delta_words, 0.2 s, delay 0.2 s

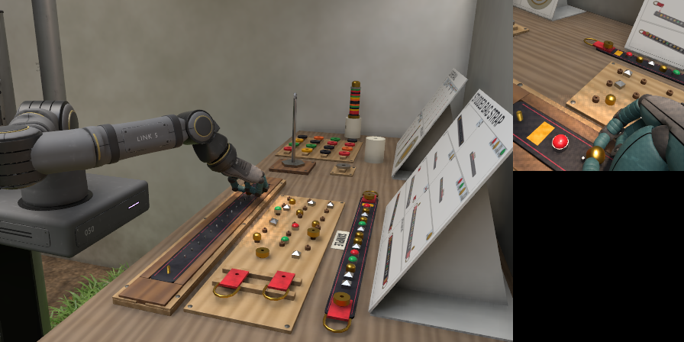R -12 336 956, 1 85 53, 97 12 -21, 5, tips 15 26 90, 16 49 91, 6 37 56. Base. Camera 1140, 0 28 96, 100 -1 0

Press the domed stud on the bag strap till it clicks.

R left 1 up 4 near 1 tipnear 24 cw 3 tipleft 2 close 5t500503499i500497499m500500500 B500500500
